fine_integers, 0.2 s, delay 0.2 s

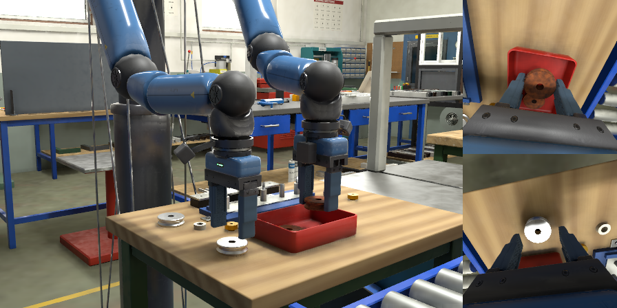R 578 -195 924, 0 0 -100, -100 -1 0, 67. L 602 -9 942, 0 0 -100, 100 -1 0, 53. Base. Camera 1235 -698 1191, -78 60 -17, 61 80 0
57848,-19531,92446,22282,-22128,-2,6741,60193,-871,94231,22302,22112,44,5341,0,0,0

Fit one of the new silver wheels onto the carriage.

58261,-19854,89722,22272,-22123,-13,6741,60205,-1001,90837,22292,22100,57,4169,2,-8,-2
